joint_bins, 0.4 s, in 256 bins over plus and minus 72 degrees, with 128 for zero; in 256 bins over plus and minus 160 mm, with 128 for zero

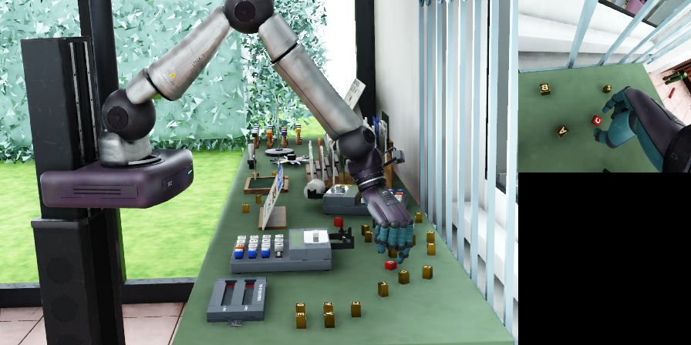R joints 2 54 10 91 115 -30 -80, 614 8 36, -12 10 -99, 75 -64 -16, 22, tips 15 21 124, 15 72 125, 6 44 74, -10 40 66, -21 39 60. Torso joints 718. Base. Camera 708 -1361 501, -25 95 -21, 97 25 -5

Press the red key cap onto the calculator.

127 131 127 127 126 129 131 40 128 129 128 128 124 128 128 128 128 128 128 128 128 128 128 128 128 128 128
